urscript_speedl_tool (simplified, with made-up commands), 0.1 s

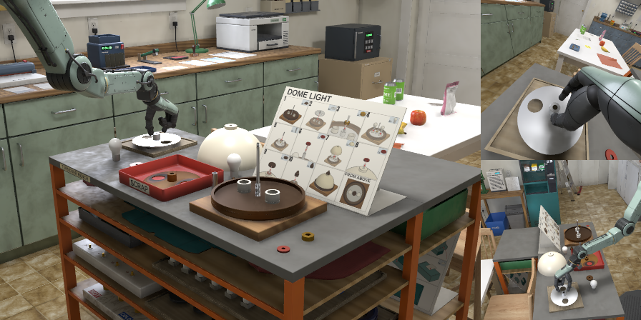R -304 544 1997, -23 94 25, 73 0 68, 22, tips 20 28 148, 20 85 150, 8 53 89, -14 49 80. Base. Camera 606, 0 31 95, 100 1 0

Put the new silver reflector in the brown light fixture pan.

speedl(in_tool([0.003, -0.004, 0.051, 0.00, 0.00, 0.00]), a=5)
rq_move(207)
set_thumb([0.000, 0.000, 0.000])
set_index([0.000, 0.000, 0.000])
set_middle([0.000, 0.000, 0.000])
set_ring([0.000, 0.000, 0.000])
set_base([0.000, 0.000, 0.00])
